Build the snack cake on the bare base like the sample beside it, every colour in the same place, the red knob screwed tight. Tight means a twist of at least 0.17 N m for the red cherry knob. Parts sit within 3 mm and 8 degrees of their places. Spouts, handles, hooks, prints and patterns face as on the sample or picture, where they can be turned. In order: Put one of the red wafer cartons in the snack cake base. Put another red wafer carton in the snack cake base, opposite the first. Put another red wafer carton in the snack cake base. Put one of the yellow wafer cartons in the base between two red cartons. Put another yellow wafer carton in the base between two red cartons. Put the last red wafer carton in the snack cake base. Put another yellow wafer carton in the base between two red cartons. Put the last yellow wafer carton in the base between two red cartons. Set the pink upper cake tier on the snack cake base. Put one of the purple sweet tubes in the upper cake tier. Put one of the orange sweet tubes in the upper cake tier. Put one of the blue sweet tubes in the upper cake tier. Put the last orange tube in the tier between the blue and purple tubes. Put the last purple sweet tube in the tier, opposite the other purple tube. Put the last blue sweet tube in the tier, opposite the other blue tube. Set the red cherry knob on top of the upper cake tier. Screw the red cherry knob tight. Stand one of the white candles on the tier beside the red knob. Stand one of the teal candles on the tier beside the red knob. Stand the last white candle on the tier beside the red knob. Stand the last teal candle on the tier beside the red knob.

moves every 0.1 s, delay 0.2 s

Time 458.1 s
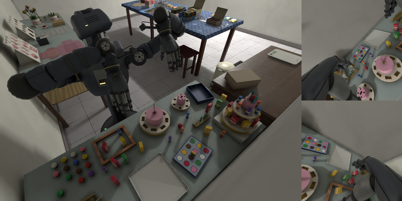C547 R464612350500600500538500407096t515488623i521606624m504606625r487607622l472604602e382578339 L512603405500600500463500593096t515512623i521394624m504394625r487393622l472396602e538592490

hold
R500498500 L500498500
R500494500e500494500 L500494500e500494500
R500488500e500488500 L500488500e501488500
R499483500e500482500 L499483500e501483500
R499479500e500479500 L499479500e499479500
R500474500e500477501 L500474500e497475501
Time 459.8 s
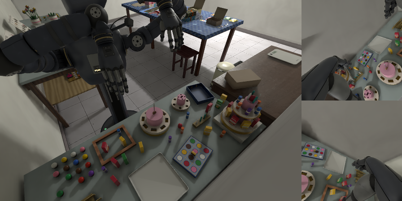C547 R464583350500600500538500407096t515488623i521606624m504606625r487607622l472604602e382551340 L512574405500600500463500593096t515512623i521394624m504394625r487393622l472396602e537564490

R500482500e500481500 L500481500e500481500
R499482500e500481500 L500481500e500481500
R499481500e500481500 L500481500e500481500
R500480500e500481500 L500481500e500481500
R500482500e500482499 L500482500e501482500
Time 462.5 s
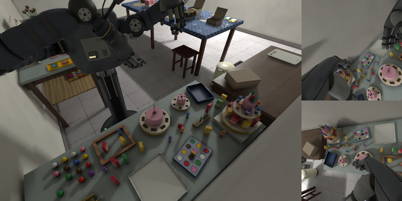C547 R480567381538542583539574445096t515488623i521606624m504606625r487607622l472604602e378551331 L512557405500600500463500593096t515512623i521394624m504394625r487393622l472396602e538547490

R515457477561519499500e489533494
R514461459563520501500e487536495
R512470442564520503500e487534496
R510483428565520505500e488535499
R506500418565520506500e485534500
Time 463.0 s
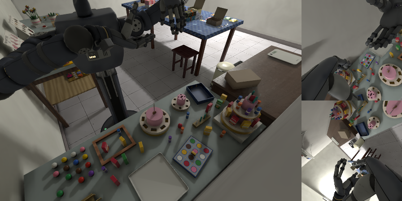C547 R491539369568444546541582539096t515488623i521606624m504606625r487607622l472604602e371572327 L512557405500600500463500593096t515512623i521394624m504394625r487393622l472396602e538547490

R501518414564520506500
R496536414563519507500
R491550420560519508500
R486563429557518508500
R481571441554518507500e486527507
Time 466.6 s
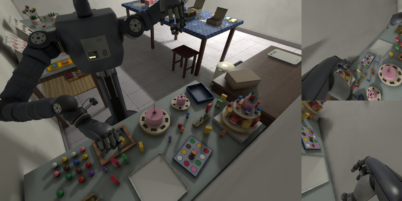C547 R454622300520586452592467480038t515510624i516582625m506544574r490540566l479539559e344605336 L512557405500600500463500593096t515512623i521394624m504394625r487393622l472396602e538547490

R484527511512505506500t500503500i500496500r500499500
R488532508513506505500t500505500i500494500m500500501r501500500
R492536505513507505500t501519497i502480496m500500497r500501498l500500498
R495538502514507505500t500505500i500495500m500501500r500501500l500499500
R497539501514507504500t500495501i499508501m500500501
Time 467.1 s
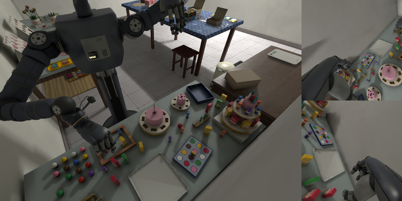C547 R446637306508595471592482464020t515521624i516569624m506543574r491540565l479540559e341609339 L512557405500600500463500593096t515512623i521394624m504394625r487393622l472396602e538547490

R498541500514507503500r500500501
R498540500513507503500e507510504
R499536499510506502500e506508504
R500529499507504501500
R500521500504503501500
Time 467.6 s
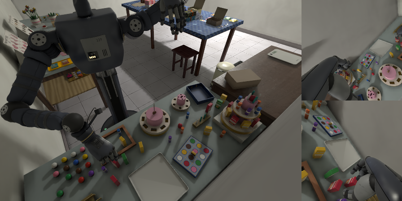C547 R444659307500600496587498450029t515517625i515577625m506543574r490540566l479539559e345615341 L512557405500600500463500593096t515512623i521394624m504394625r487393622l472396602e538547490

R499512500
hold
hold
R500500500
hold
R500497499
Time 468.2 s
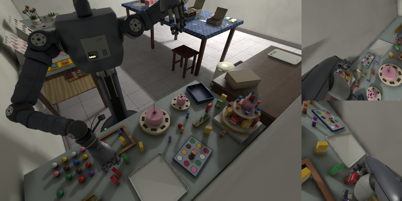C547 R444665307500600499585500448029t515516625i515577625m506543574r490540566l479539559e346617342 L512557405500600500463500593096t515512623i521394624m504394625r487393622l472396602e538547490

R501492498
R503489493
R506489485
R508495479501500499500
R509503477
R506509483
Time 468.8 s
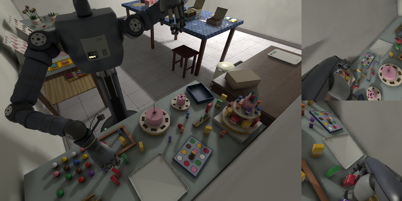C547 R446661302500600500585500448029t515516625i515577625m506543574r490540566l479539559e350614340 L512557405500600500463500593096t515512623i521394624m504394625r487393622l472396602e538547490

R502510492
R500507499
hold
R500500500
hold
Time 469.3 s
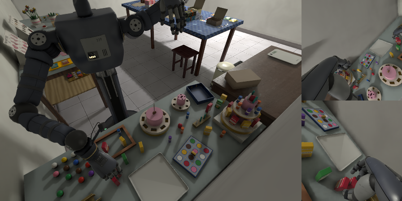C547 R448665296500600500585500448029t515516625i515577625m506543574r490540566l479539559e353615340 L512557405500600500463500593096t515512623i521394624m504394625r487393622l472396602e538547490

hold
R500502500500499500500
R500505500
R500509500
R500512500t500503500i500499500
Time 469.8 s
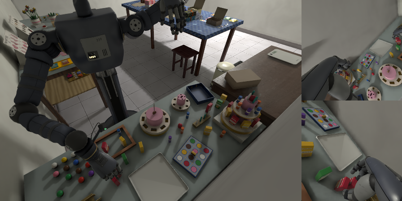C547 R448666296500600500586500449029t515516625i515577625m506543574r490540566l479539559e353616340 L512557405500600500463500593096t515512623i521394624m504394625r487393622l472396602e538547490

R499512500t500507500i500495500
R500510500
R500506500t500506500i500495500
R500504500t500505500i500495500
Rt500505500i500495500
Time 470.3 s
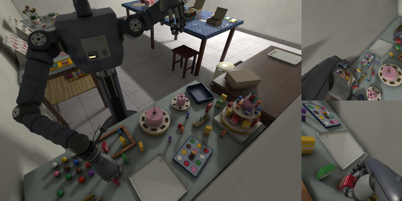C547 R448672296500600500586500449020t515523625i515573626m506543574r490540566l479539559e354618341 L512557405500600500463500593096t515512623i521394624m504394625r487393622l472396602e538547490

Rt500505500i500495500
Rt500504499i500496499
Rt500509498i501492498m500500498r500500498l500501499
Rt501513496i502487497m500500497r500500497l501501497
Rt501513496m500500497
Rt501514496i501486496m500500497r500500497l501501497
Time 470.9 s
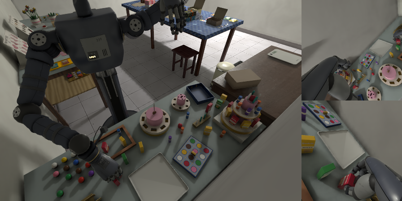C547 R448672296500600500586500449015t515527625i516569625m506543573r490540564l479539558e354618341 L512557405500600500463500593096t515512623i521394624m504394625r487393622l472396602e538547490

R500496500t501513497m500500497r500500497
R500489500i501486497m500500497l500500498
R499477503499497500500i502487497m500500497r500500497l500500498
R498465507499493500500
R496460517499490500500m500500497r500501497l500501498e487482491
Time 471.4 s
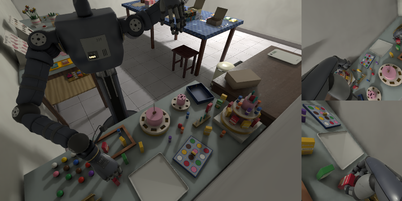C547 R448667296500600500587499450014t515527624i515569625m506543568r490540560l479540554e353616340 L512558405500600500463500593096t515512623i521394624m504394625r487393622l472396602e538547490

R494460529498488500500
R493466540498486500500m500500497l500501498
R494474547498484500500m500501498r499501498
R497481551498483500500
R500487552499482500500
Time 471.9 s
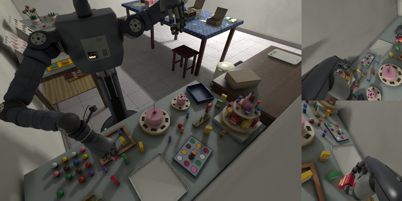C547 R446647314501600495596498473014t515527624i515569625m506544564r490541557l478541551e344609338 L512557405500600500463500593096t515512623i521394624m504394625r487393622l472396602e538547490

R503491552499482500500
R506495551498482499500
R508498545499484499500
R509499536500487499500
R510500532499488499500
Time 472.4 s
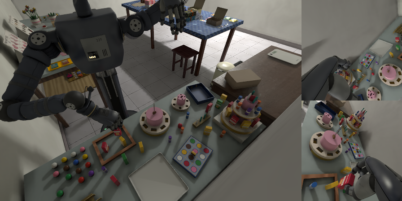C547 R448643339504600492600496503014t515527624i515569625m506544564r490542556l478541551e343609339 L512557405500600500463500593096t515512623i521394624m504394625r487393622l472396602e538547490

R512501532499488499500
R516501536499487499500
R522502542499484499500
R527504544499483498500e537505500
R531507543499484498500
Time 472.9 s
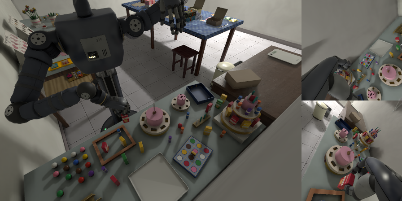C547 R458643361508599491595495531014t515527624i515569625m506544564r490542556l478541551e356613338 L512557405500600500463500593096t515512623i521394624m504394625r487393622l472396602e538547490

R533510541499484498500
R534514538499485498500
R530521531499488498500
R524528523499490498500
R515527513500493498500
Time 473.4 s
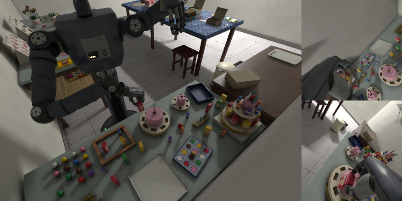C547 R475649380513599492583493556014t515527624i515569625m506544564r490542556l478541551e375617340 L512557405500600500463500593096t515512623i521394624m504394625r487393622l472396602e538547490

R505521505500497499500
R500512500
R499504499
hold
hold
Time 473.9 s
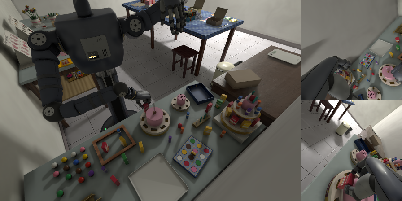C547 R480660385515599493578493562014t515527624i515569625m506544564r490542556l478541551e382622345 L512557405500600500463500593096t515512623i521394624m504394625r487393622l472396602e538547490

R500500500
R500502500500499499500
R501504500500499498500
R500504500
R499504500
R498503500501500501500
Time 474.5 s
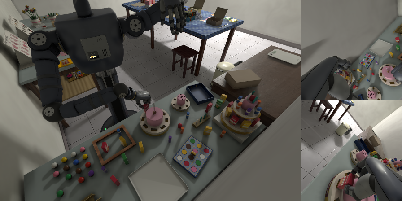C547 R481661385517598493577491563014t515527624i515569625m506544564r490542556l478541551e381623345 L512557405500600500463500593096t515512623i521394624m504394625r487393622l472396602e538547490

R498501500501500502500
R501501499502500505500
R505502498503499508500
R507504497504499510500
R507505497504500509500
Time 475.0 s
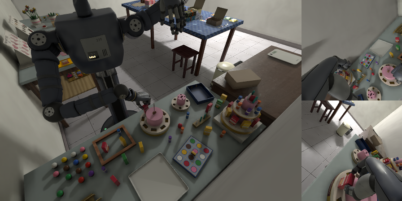C547 R480663385512599496577494563014t515527624i515569625m506544564r490542556l478541551e384621345 L512557405500600500463500593096t515512623i521394624m504394625r487393622l472396602e538547490

R505503499502500505500
hold
hold
hold
R500502500
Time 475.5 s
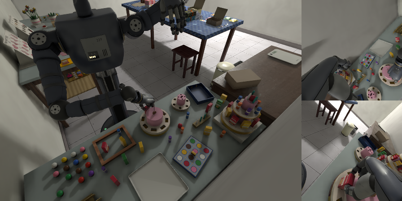C547 R483664384501600500577499563014t515527624i515569625m506544564r490542556l478541551e389620346 L513558405500600500463500593096t515512623i521394624m504394625r487393622l472396602e538547490

R500504500
R500505500
R500505500t501510498i501490498m500501499r500501500
R500504500t500503499i500497499m500500499
Rt500499500i500501500m500499500r500499500
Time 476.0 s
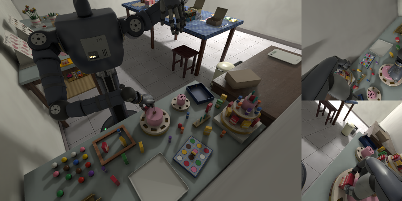C547 R483666384501600500577499563014t515527624i515569625m506544564r490542556l478541551e389621346 L512558405500600500463500593096t515512623i521394624m504394625r487393622l472396602e538547490

Rt500498500i500502500m500499501r500499500
R500499500t500497500i500503500
R499493500t500496500i500504500
R499485500t500494500i500504500m500500505r500499504l500500503
R500473500i500502500m500500506l500499503
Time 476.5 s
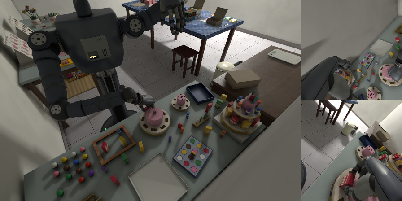C547 R483666384501600500577499563019t515524625i515572625m506544564r490541556l478541551e389621347 L512557405500600500463500593096t515512623i521394624m504394625r487393622l472396602e538547490

R500461500t500497500m500499507r500499507l501498506
R500452500500500501500i500499500m500500506
R500449500r500500504l500500503
R500447500r500500502l500500502
R500447500m500500501r500500502l500500502
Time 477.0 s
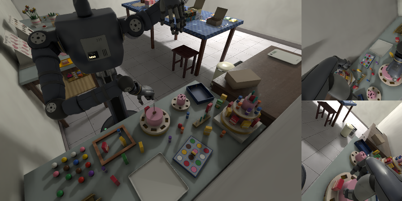C547 R482644384501600500577499563025t515519625i515574625m506543573r490540564l479539557e392611341 L512557405500600500463500593096t515512623i521394624m504394625r487393622l472396602e538547490

R500451500500500501500e512471492
R500457500e510473493
R500469500
R500481501
R500491500
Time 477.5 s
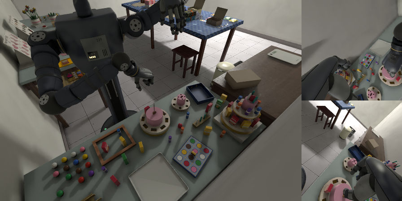C547 R482620384500600500577500563025t515519625i515574625m506543574r490540566l479539559e397599338 L512558405500600500463500593096t515512623i521394624m504394625r487393622l472396602e538547490

hold
hold
hold
R499494500
R498485498
R494473493
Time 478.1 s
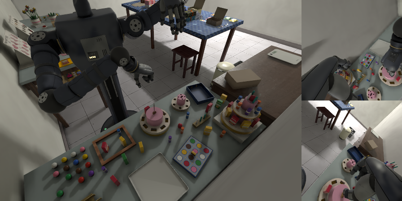C547 R483617384500600500577500563025t515519625i515574625m506543574r490540566l479539559e398596337 L512557405500600500463500593096t515512623i521394624m504394625r487393622l472396602e538547490

R489464487500501500500
R481463478
R473467470500501500500
R468474464
R466481461500501500500
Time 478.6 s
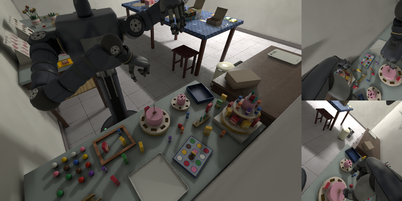C547 R476600377500600500578500562025t515519625i515574625m506543574r490540566l479539559e392587333 L513558405500600500463500593096t515512623i521394624m504394625r487393622l472396602e538547490

R466487460
R465490459500501501500
R465493459
R466496460500501501500
R468498464
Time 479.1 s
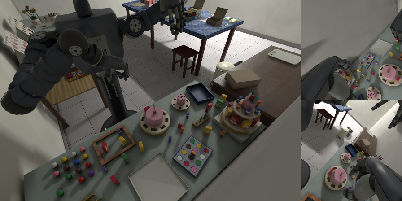C547 R456591355500600500579500561025t515519625i515574625m506543574r490540566l479539559e372586328 L512557405500600500463500593096t515512623i521394624m504394625r487393622l472396602e538547490

R471499468500501500500
R473500468500502500500e473497500
R472500467
R469500464
R466502461500501501500
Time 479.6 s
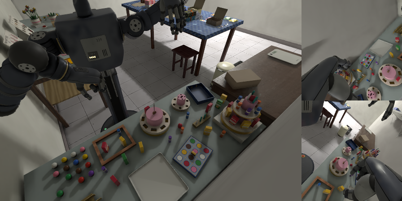C547 R438590336500600500581500559025t515519625i515574625m506543574r490540566l479539559e355587329 L512557405500600500463500593096t515512623i521394624m504394625r487393622l472396602e538547490

R465503459
R465504459500501500500
R465505459
R465507460499501500500e480489503
R468511463e480489504
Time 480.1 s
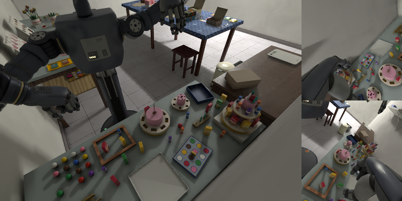C547 R419592315500600501582499557025t515519625i515574625m506543574r490540566l479539559e344587331 L512557405500600500463500593096t515512623i521394624m504394625r487393622l472396602e538547490

R472514468500501501500e488495503
R482514479500501501500
R492512490
R498508497
hold
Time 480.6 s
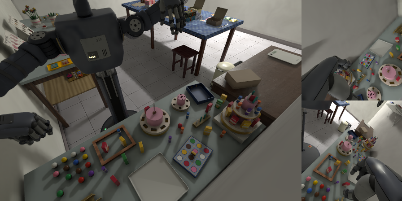C547 R404598299500600500583500556025t515519625i515574625m506543574r490540566l479539559e338584332 L512557404500600500463500593096t515512623i521394624m504394625r487393622l472396602e538547490

hold
hold
hold
L500500499500500501500
L499500497498499503500
L498501495496497507500
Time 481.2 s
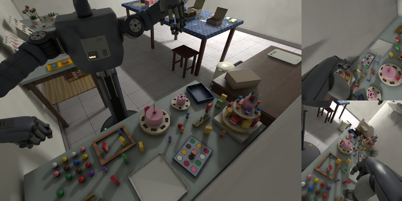C547 R404600298500600500583500556025t515519625i515574625m506543574r490540566l479539559e337585332 L512557405500600500463500593096t515512623i521394624m504394625r487393622l472396602e538547490

L497501492495496510500e502506500
L497501488494494514500e502506501
L495500485492493518500e503509499
L494499482491492521500e506514498
L494498479491490525500e507515495
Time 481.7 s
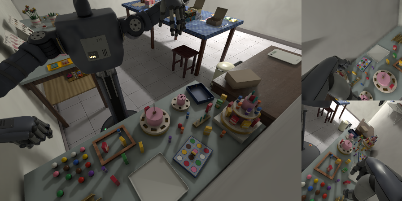C547 R404599298500600500583500556025t515519625i515574625m506543574r490540566l479539559e337585333 L510558400481598491455500590096t515512623i521394624m504394625r487393622l472396602e539551490

L494496477490489529500e507518495
L494494475490489532500e507519494
L495491473491488536500e508520491
L496489471493488539500e509520489
L497488469494488542500e509520487
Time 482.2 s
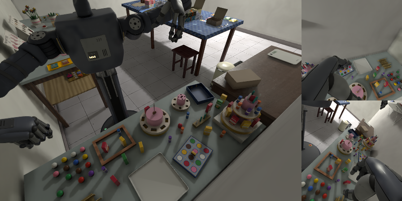C547 R404600298500600500583500556025t515519625i515574625m506543574r490540566l479539559e337585333 L505555388442576471443488581096t515512623i521394624m504394625r487393622l472396602e542558488

L498486467496488545500e509520485
L500485467498489548500e509519482
L503487466501490550500e508519481
Re499498499 L505489465503492551500e508516479
L506492463505493552500e508512477
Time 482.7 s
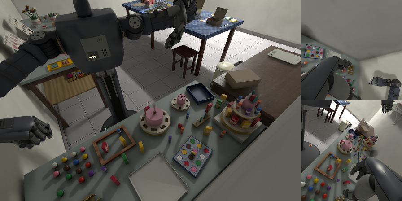C547 R404600298500600500583500556025t515519625i515574625m506543574r490540566l479539559e337584333 L502544368414500449458442570096t515512623i521394624m504394625r487393622l472396602e548572477

L507494461508494554500e507513472
L507500461510497553500e506511471
L505506462511498551500e505508474
L503510462512499550500e504505471
L500515462513500548500
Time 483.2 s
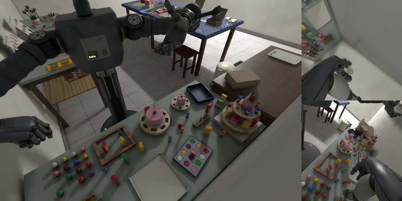C547 R404600298500600500583500556025t515519625i515574625m506543574r490540566l479539559e337584333 L506540346454439435526421555096t515512623i521394624m504394625r487393622l472396602e551579462

L499519463513500546500
L496522465513501544500
L494525468513501542500
L493526470513501539500e499492473
L492526473512501535500e498490474
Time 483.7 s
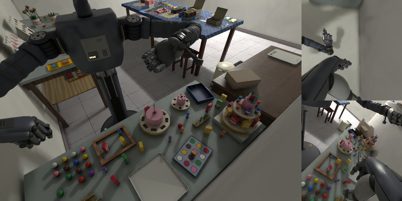C547 R404600298500600500583500556025t515519625i515574625m506543574r490540566l479539559e337584332 L507549325509443418584460537096t515512623i521394624m504394625r487393622l472396602e551580444

L492526477510500532500e498489477
L493526480510499530500e497490478
L494524483509499527500e496488478
L495522486507498524500e496489480
Re500500500 L496520488505498521500e496489483
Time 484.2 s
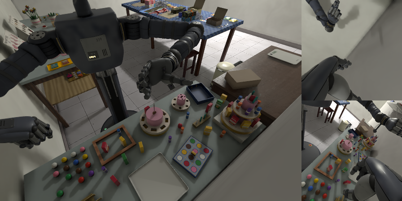C547 R404600298500600500583500556025t515519625i515574625m506543574r490540566l479539559e337584333 L504565311535478409594510534096t515512623i521394624m504394625r487393622l472396602e549574431

L497517491504498519500e495490484
L498514493503498516500e496489488
L499512494503498513500e496491489
L500509495502498510500e497493492
L500507497501499507500e497494493
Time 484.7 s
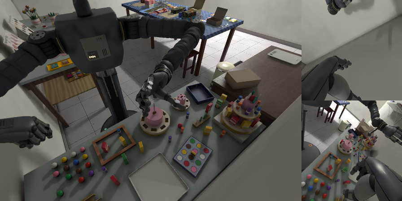C547 R404600298500600500583500556025t515519625i515574625m506543574r490540566l479539559e337584332 L502576305542501409583539539096t515512623i521394624m504394625r487393622l472396602e547569423

L500505499501499505500e499496497
L500502500e500498499
L500502500500500501500e499499498
hold
hold
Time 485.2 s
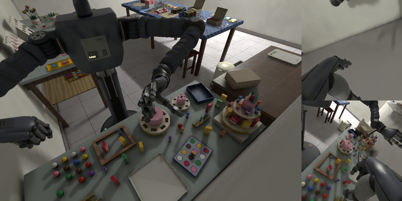C547 R404599298500600500583500556025t515519625i515574625m506543574r490540566l479539559e337584333 L502579304544508410578547542096t515512623i521394624m504394625r487393622l472396602e546567421

hold
hold
Li499500500m500505500r500501500
Li497500500m500529496r500518501l500505503
Li496500500m501553477r501548490l503533506
Li495500500m502553460r502563461l507560489
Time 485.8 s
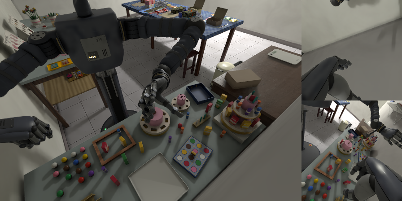C547 R404600298500600500583500556025t515519625i515574625m506543574r490540566l479539559e337584333 L503579303544508410578547542096t515512623i521394624m504397625r487394622l472396602e546567421

Lm502532455r502544449l507558460
Lr501517457l502530454
Lm500501489r501502480l500506469
Lm500500497l501498489
Ll501500496
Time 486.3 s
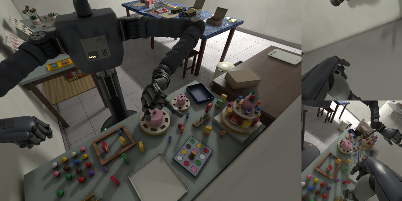C547 R404600298500600500583500556025t515519625i515574625m506543574r490540566l479539559e337584333 L503579303544508410578547542072t515512623i515395624m506456576r489459570l478462566e546567421

L499500501t500498501i500506502r500500499l501500498
L495499502501500500500t500489502i500516502
L488499503502499500500t500488501i500516501
L476498506504499501500t500487501i500511500
L464498510507498502500i500509499
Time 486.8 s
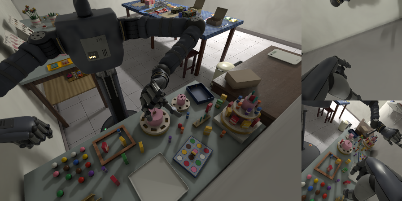C547 R404600298500600500583500556025t515519625i515574625m506543574r490540566l479539559e337584333 L500579304544509411577547543057t515505624i515409626m506456575r490460566l479461560e545566420

L455498512510497503500i500511500e486477477
L449498513512496503500t500497498i500506500e480471471
L448498514513496503500t500493499i500505500e474469468
L450498514513495504500t500490500e470472467
L453497513513495506500t500498500e468474469
